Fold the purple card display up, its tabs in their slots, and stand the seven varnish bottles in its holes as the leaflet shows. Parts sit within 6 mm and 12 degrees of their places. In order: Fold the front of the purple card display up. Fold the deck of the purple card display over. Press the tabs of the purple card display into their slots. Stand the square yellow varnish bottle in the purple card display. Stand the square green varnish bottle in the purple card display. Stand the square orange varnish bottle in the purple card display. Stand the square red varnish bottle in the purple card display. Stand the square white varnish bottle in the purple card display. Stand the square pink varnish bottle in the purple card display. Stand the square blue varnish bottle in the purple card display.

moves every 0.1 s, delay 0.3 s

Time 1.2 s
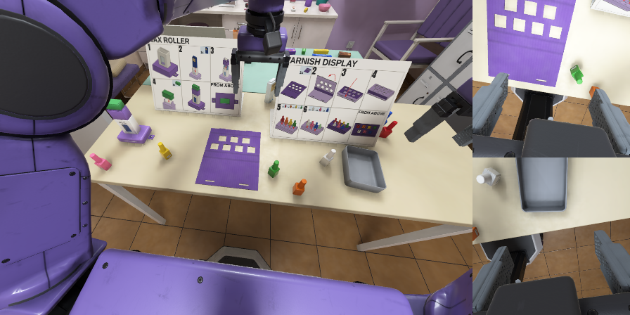C554 R612572315500600500599500489094e550508259 L513564349500600500599500488094e461515283 E507555

hold
R500498500 L500498500
R500492500e500492500 L500492500e500492500
R500484500e500484500 L500484500e500484500
R500475500e500476500 L500476500e500477500
R499469499e500473499 L500469499e500474500
R499468499e500472498 L500468499e500473500
R500469500e500472499 L500469500e500473500
R500473500e500473500 L500473500e500473500
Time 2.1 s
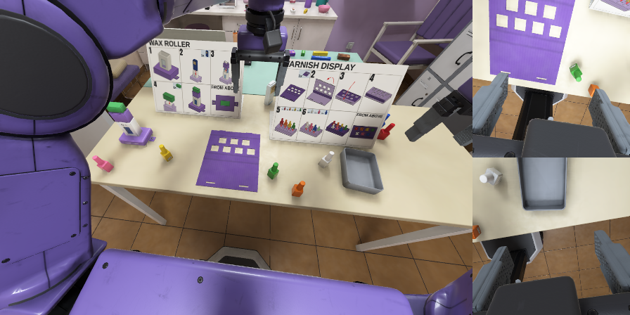C554 R613572315500600500599500489094e550508259 L513564349500600500599500488094e461515283 E507555

R500474500e500473500 L500474500e500473500
R500474500e500473500 L500474500e500473500
R500472500e500473500 L500472500e500473500
R500473500e500473500 L500473500e500473500
R500477500e500474501 L500477500e500473500
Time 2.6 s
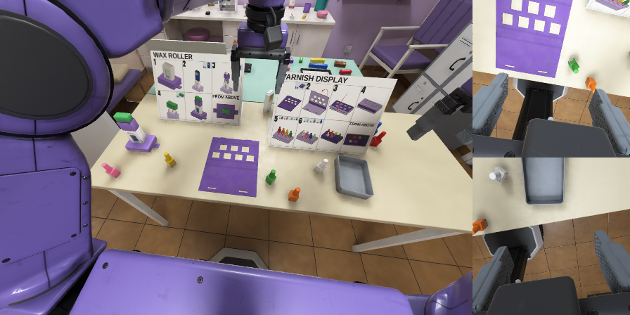C554 R612571315500600500599500489094e550507259 L513563349500600500599500488094e461514283 E507555

R500484500e499478502 L500484500e500476499
hold
hold
hold
hold
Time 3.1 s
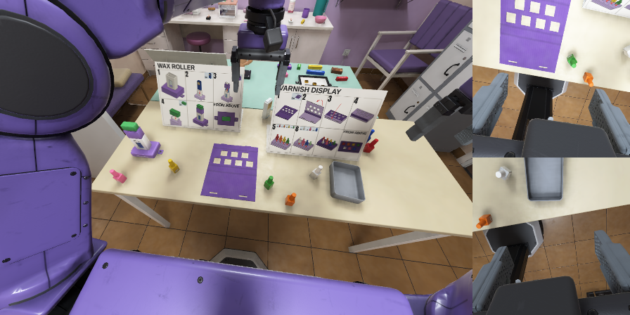C554 R613572315500600500599500489094e550508259 L513564349500600500599500488094e461516283 E507555

hold
R499505499498499501500
R497515498494497502500e509500503
R494529496489493504500e518500506
R490543494484490506500e526501509
R486554492480485507500e534503513
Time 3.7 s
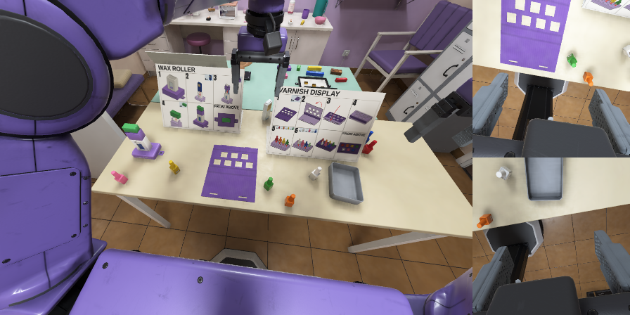C554 R612573315500600499599500489094e551508260 L513565349500600500599500488094e461515283 E507555

R481561490477481508500e541506515
R476564489477476509500e548510516
R471563490479472510500e553514516
R468559493483468510500e557518515
R466554498489465510500e560523512
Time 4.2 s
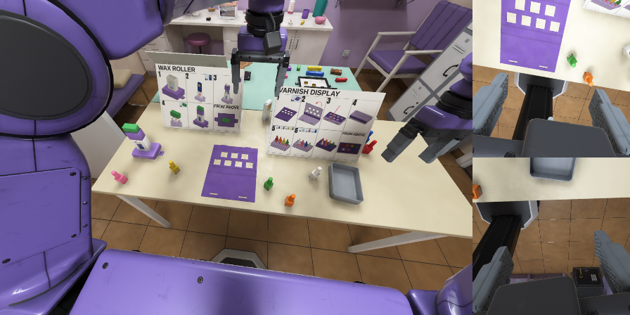C554 R608591312494597475600508505094e561509264 L513564349500600500599500488094e461515283 E507555

R465546506496465510500e561527509
R465537515503466510500e560531505
R466527524510468510500e558534501
R469517532516472510500e555536496
R474506537520477509500e550536492
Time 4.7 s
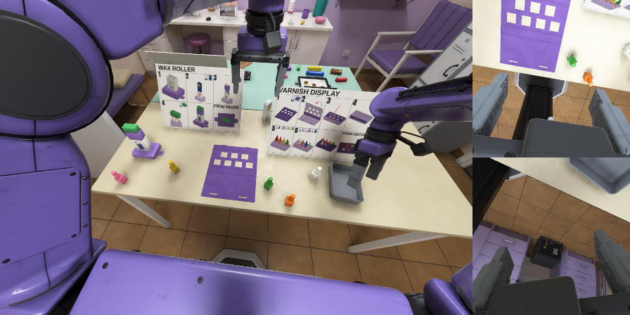C554 R594616309499587450585527545094e586517270 L513564349500600500599500488094e461515283 E507555

R480497540523483507500e545535488
R487489540524488506500e538532486
R493485538523492505500e532529486
R498483532520495504500e525524487
R501485525516497502500e519518489
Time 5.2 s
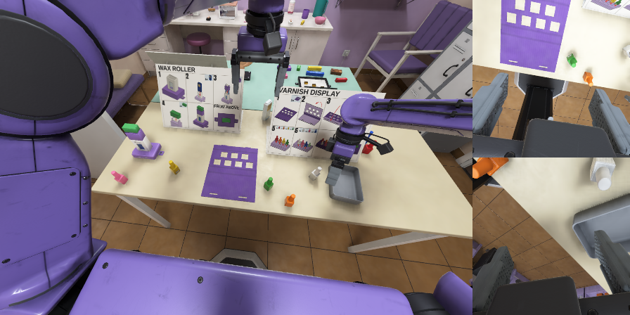C554 R582624322504595471556522580094e608532270 L513565349500600500599500488094e461515283 E507555

R502489516511499501500e512512492
R501494508
R500497503
R500499501501500500500
hold
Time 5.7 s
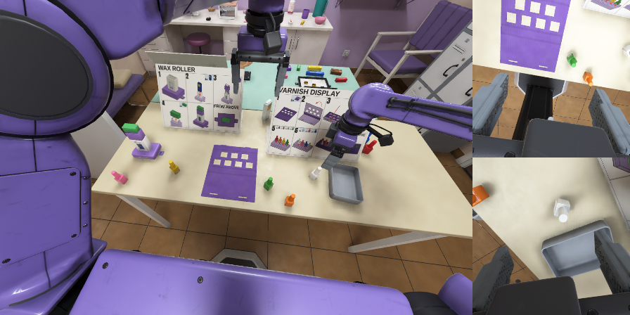C554 R580617336500600499549501587094e619542264 L513564349500600500599500488094e461515283 E507555

hold
hold
L499501500500501500500
L498504501499503499500
L496511501497507498500
L494519502495512496500
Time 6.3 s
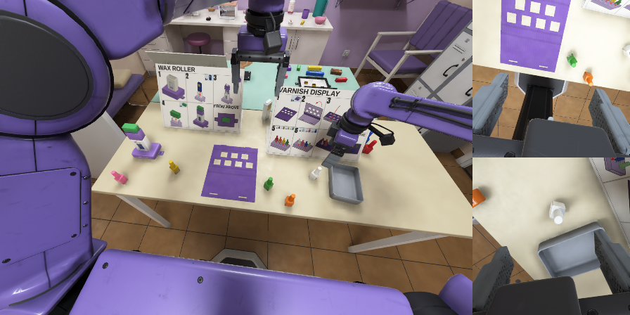C554 R581617336500600500549500587094e619542264 L513564349500600500599500488094e461515283 E507555

L491528503494517494500
L490535503493522492500
L488543501492526490500e470510524
L488548497492530487500
L488552493493534484500
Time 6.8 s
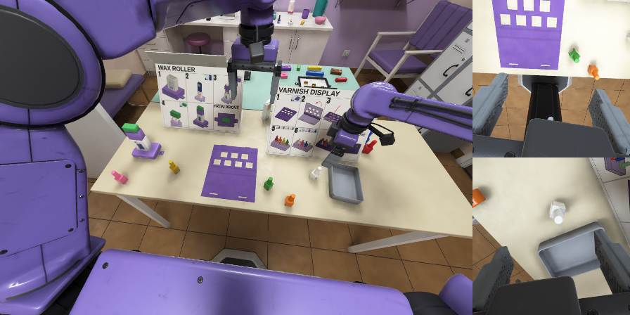C554 R581617336500600500549500587094e619542264 L511572350505600494596494473094e458516286 E507555

R499500500 L489555489495537481500
L490556485497539478500
L492554480500540475500
L494551477503540473500
L495546474506539472500
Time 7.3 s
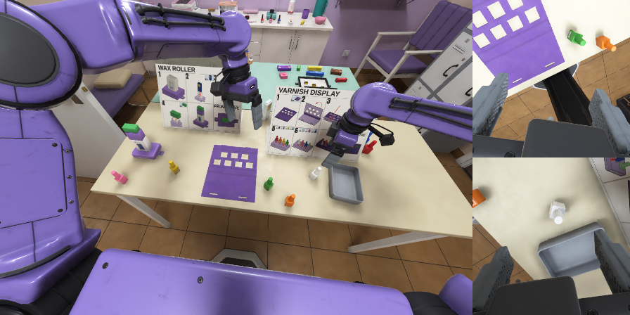C554 R581617336500600500549500587094e619542264 L506594347519596478569471434094e444522296 E507555

L497541472508537471500
L498535471511535471500
L499529472513532471500
L500523473514528473500
L501518476514524475500
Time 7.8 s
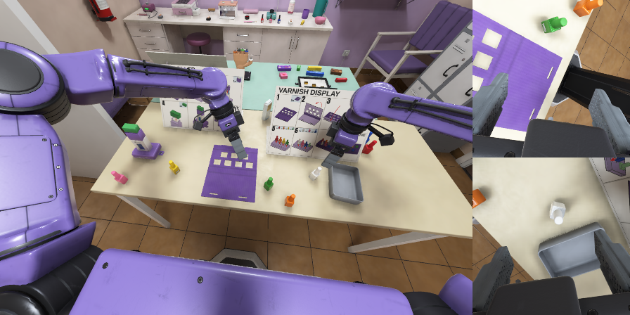C554 R581617336500600500549500587094e619542264 L504614337540585466507461408094e424535305 E507555

L501513479514519479500
L501510483513515482500
L501506487511512486500
L500504490508508490500e488509496
L500502494504505494500
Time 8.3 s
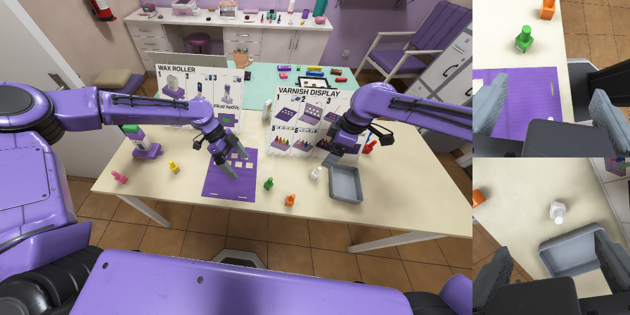C554 R581617336500600500549500587094e619542264 L504623327557575465461487409094e408549306 E507555

hold
hold
L500500500500500500500
hold
hold
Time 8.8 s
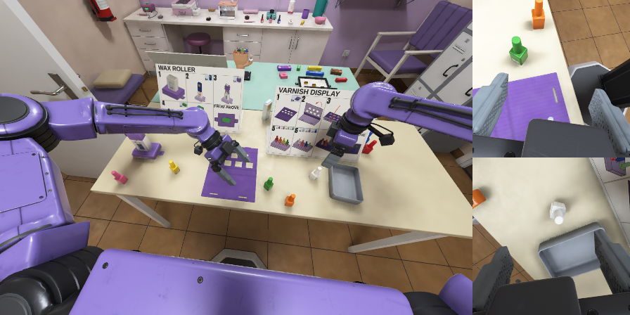C554 R581617336500600500549500587094e619542264 L504625323562571465451500413094e403554305 E507555

B501500503
B506500515
B512500529
B514500534
R498501503 L498501503 B510500525
B504500514
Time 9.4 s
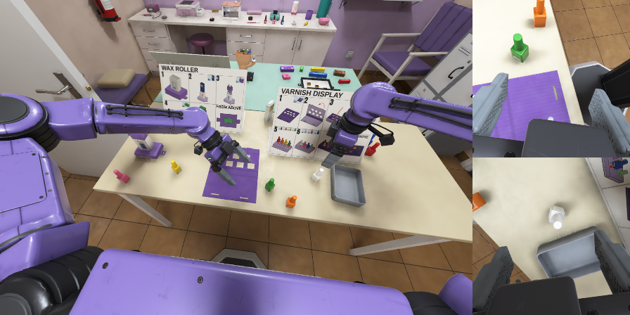C554 R580617337500600500549500587094e619542263 L504624324562571466452500413094e403554306 E507555

R501498496 L501498496 B500500517
R502498496 B499500532
B499500549
R497501503 L497501503 B498500559
R496500503 B498500563
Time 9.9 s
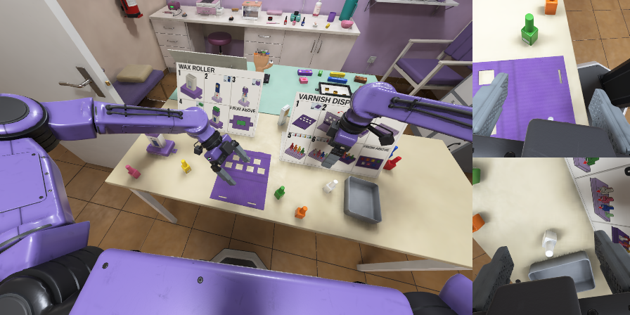C554 R580617336500600500549500587094e619542263 L504625324562571466451500413094e403554307 E507555

B498500559
B499500549
R502500499 B499500533
R502501500 B500500515
R503501500 L502500501
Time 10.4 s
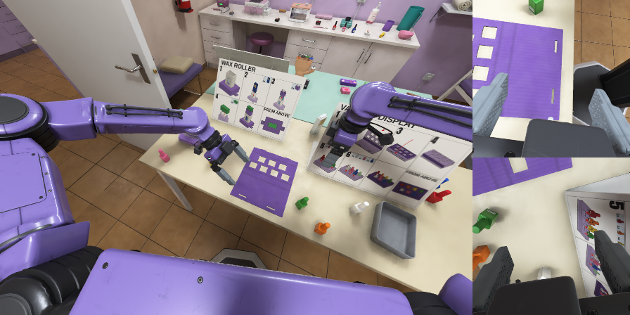C554 R580617336500600500549500587094e620542262 L504625323562571466452500413094e405553306 E507555

L502500500
hold
hold
hold
R499500500
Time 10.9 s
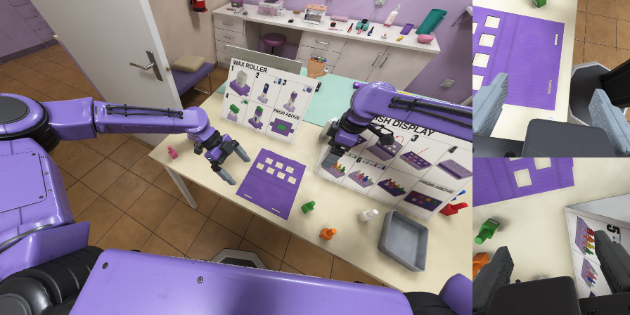C554 R581617336500600500549500587094e619542264 L504625323562571466452500413094e402553305 E507555

hold
hold
hold
hold
R492507505 L499513499500500500460
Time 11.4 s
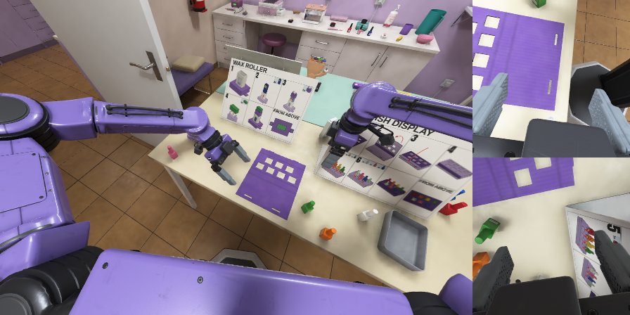C554 R581617336500600500549500587094e619542264 L504625323562571466452500413094e403553305 E507555

R483515511 L498527498500500500460
R473525518 L497544497500499500464
R466531524 L496552497
R461535527500499500500 L496551496
R460537527e469515541 L496541497
R459537527e467519540 L498525497
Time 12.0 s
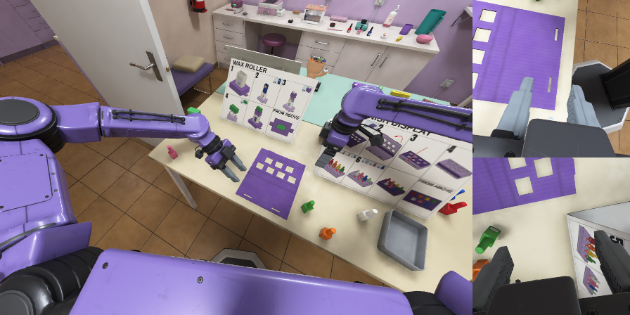C554 R574622340500600500549500587094e613542273 L504634323562571466452500412040e404559307 E507555

R459537527e466522538 L499512499
R459537527
R461536526
R466530522
R474523518501499500500
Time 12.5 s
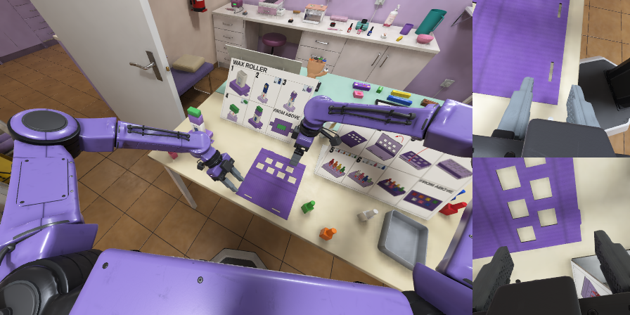C554 R559636351500600499548501588094e602548287 L503648322562571466452500412040e405564309 E507555

R484514511
hold
hold
hold
R500511499501500501500 L503508497
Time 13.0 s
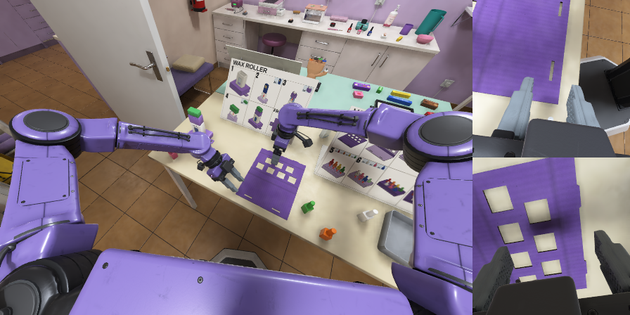C554 R546649360501600499547501588094e588557298 L503648322562571466452500412040e405565309 E507555

R500521499 L505516495
R500529499 L507522493
R500528500e498517504 L507521494
R500525500e498515503 L505515496
R500519500e498513503
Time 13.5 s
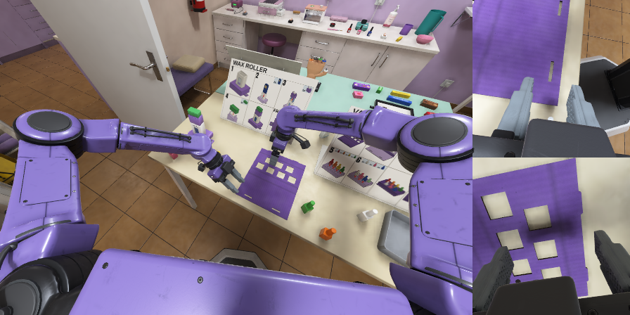C554 R545652360500600500547500588094e588558298 L504650321562571466452500412040e406566310 E507555

R500511500e499507501 L501502499
hold
hold
hold
R500503500501500500478
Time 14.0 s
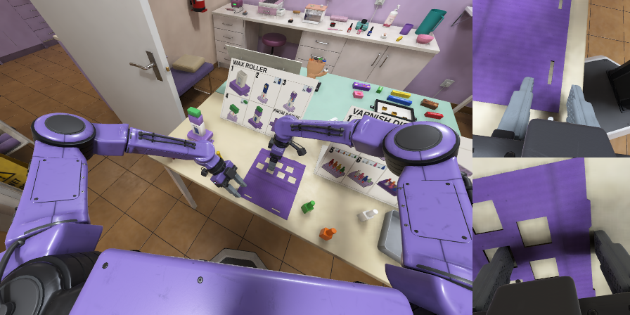C554 R545661360500600500547500588094e586564300 L506656319562571466452500412040e408569311 E507555

hold
hold
hold
hold
hold
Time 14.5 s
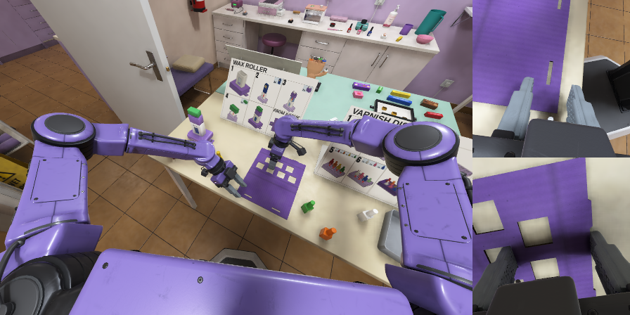C554 R545661360500600500547500588084e586564300 L506656319562571466452500412040e408569311 E507555

hold
Re506507499
Re510513498
R499502496500501500500
R496500490
R494499487 L500503500
L501507499
R498496495504500498500 L501509499
R500490499511500494500
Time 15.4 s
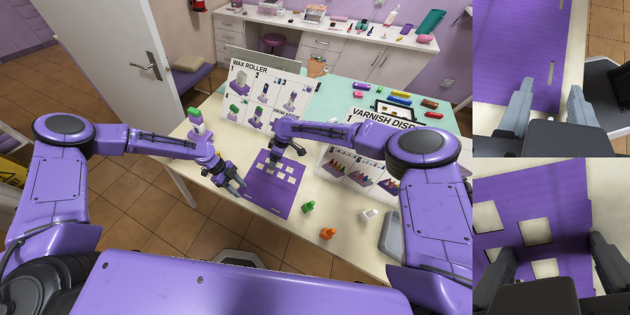C554 R545661359500600500548500588084e589566299 L506656319562571466452500412040e408569311 E507555

R499483498519500490500
R498477497523500487500
R497475495525499486500e484457493 L500503499
R496474493526499486500e477459493
R494474491526499486500e471463494
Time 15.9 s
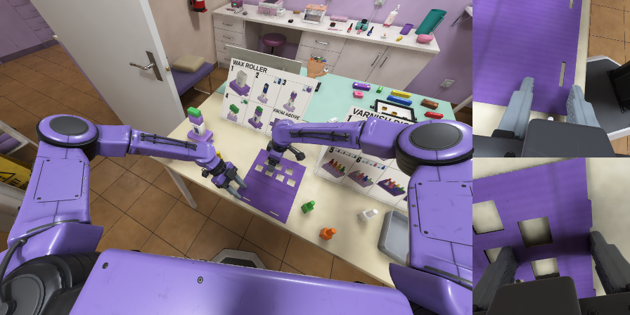C554 R544658356506599512548487587084e589559298 L506658319562571466452500412040e409570312 E507555

R493474489526499486500e465468495
R491474486526499485500e460473495
R490474484526499485500
R489475482526498485500
R488477480525498485500e449493498
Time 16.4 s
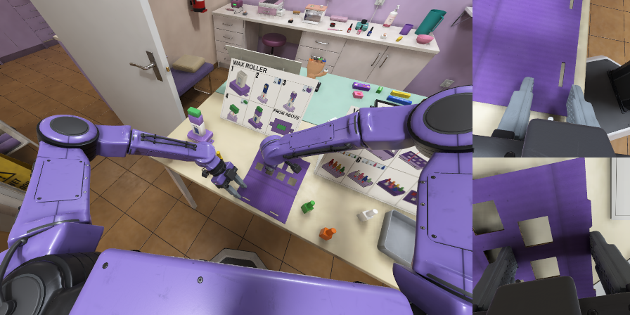C554 R542648353526584548541445573084e579542295 L506658319562571466452500412040e409570312 E507555

R487480480524498486500e452502500
R488484480522499487500e459511503
R491491488513498492500e481511504
R498500500499498501500e514505504
R505510512484499509500e542497502
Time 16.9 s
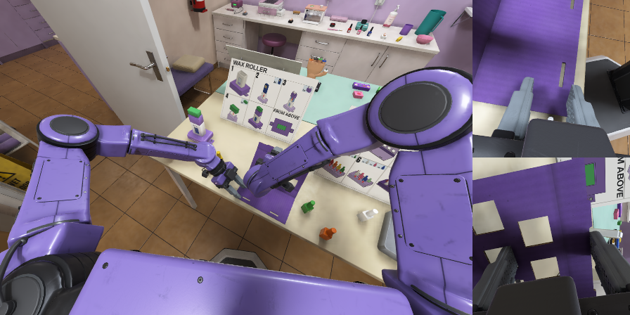C554 R538637345542548577524412542084e554538294 L506658319562571466452500412040e409570312 E507555

R510517519474500514500
R512522521469500516500
R511525521468500517500
R509526518470500517500e552521500
R507524515474500515500e539524501
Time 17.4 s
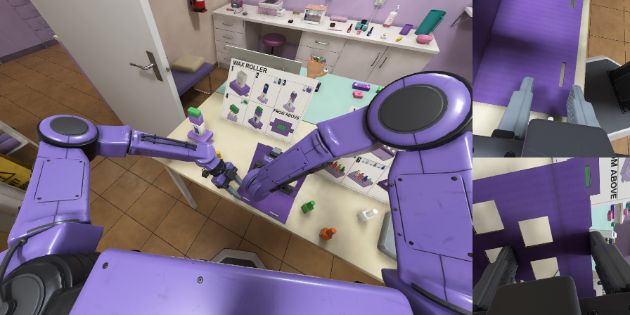C554 R539639347538560570529420553084e569539295 L506658319562570466452500412040e409570312 E507555

R505518510482500511500
R503510506490500506500
R501504503496500501510
hold
hold
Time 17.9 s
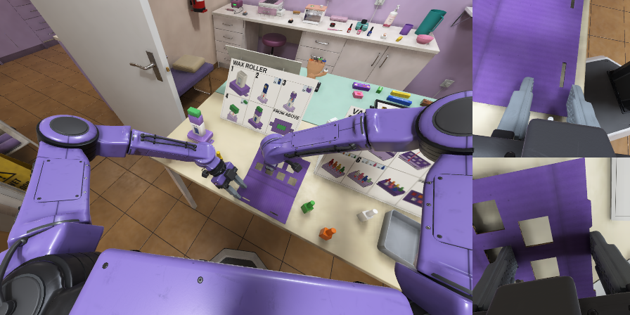C554 R542648353521588542542453578084e584546295 L506658319562570466452500412040e409570312 E507555

hold
hold
hold
R500500500
R501499500499501501500
R502495500492501505500 L500505500
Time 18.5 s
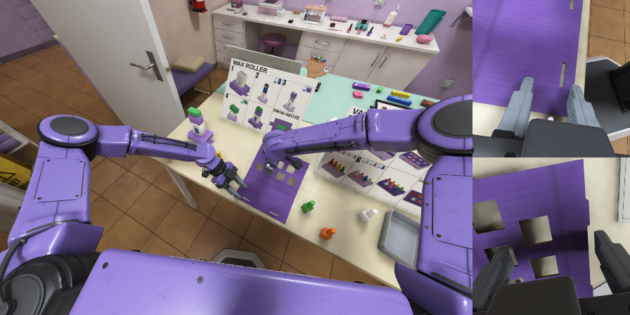C554 R542649354521590539542456579094e585547295 L506658319562570466452500412040e409570312 E507555

R504491503485502509500 L500507500
R508491511479502512500
R511494520477501513500e516527503
R511501521475500514500e509536508
R509507516474500515460
R502509504475500515460
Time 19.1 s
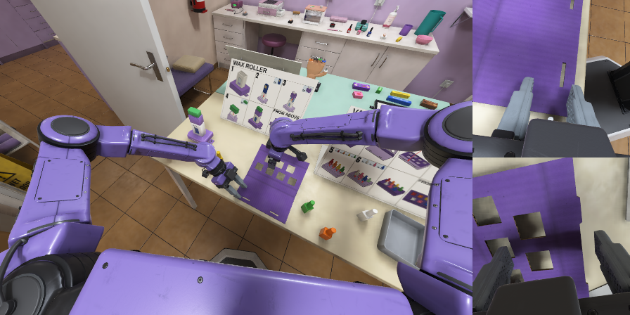C554 R544646356512597522548474584094e589549295 L506658320563570466452500412040e409571312 E507555

R496507494478500514460
R492500488485500510482
R492491487491500506500
R491483487495500503500
R490479485
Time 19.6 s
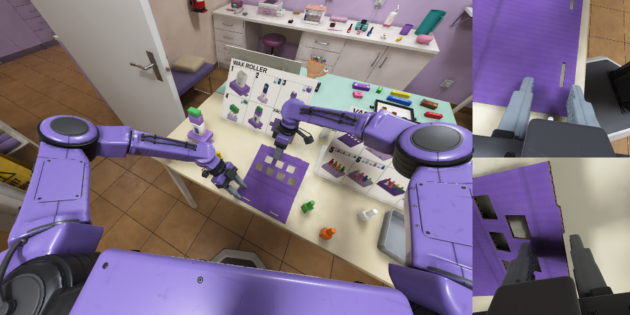C554 R546648359492599487549515586036e590563298 L506658320563570466452500412040e409571312 E507555

R490476484498500501500
R490474483497500501500e508485493
R489474481496500502500
R489474480495500502500
R489475481494500503500
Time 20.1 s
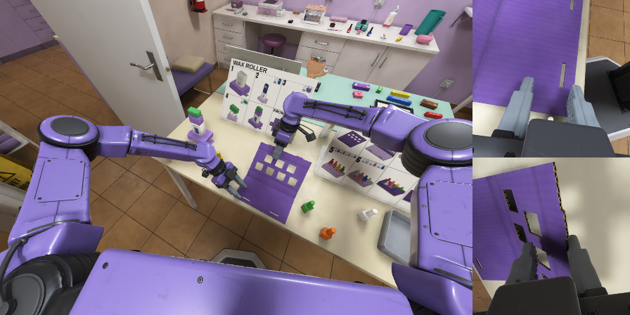C554 R542640353488597481548522585036e592560297 L506658320563570466452500412040e409571312 E507555

R489478482493500504500
R492485488
R496493494497500501464
hold
hold
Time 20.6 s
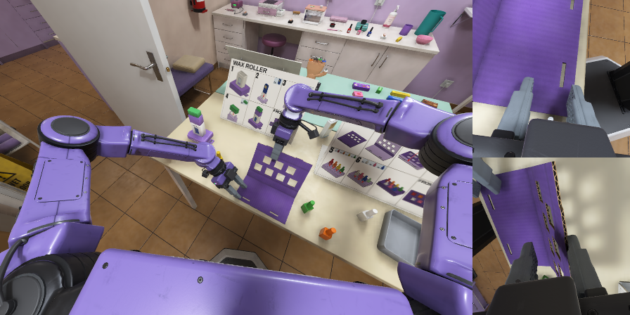C554 R537629344484595473547531583036e594553294 L506658320563570466452500412040e409571312 E507555

hold
hold
hold
R498501498507500496500
R496501494515500492500e507484490 L500506500
R494501491522500488500e506476486
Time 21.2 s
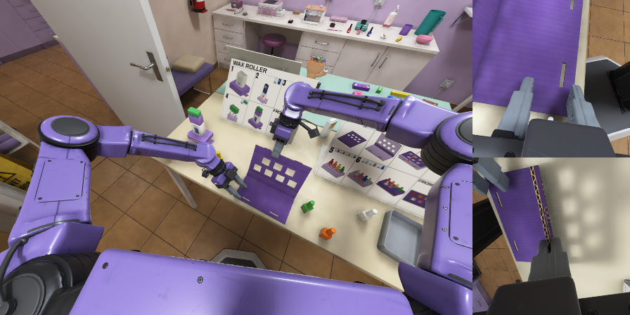C554 R537628343484595473547532582002e594553294 L506658320563570466452500412040e409571312 E507555

R493501489525500486500e502472486
R493503489526500485500e495470487
R493504489526500485500
R494507489526499485500
R494509490526499485500
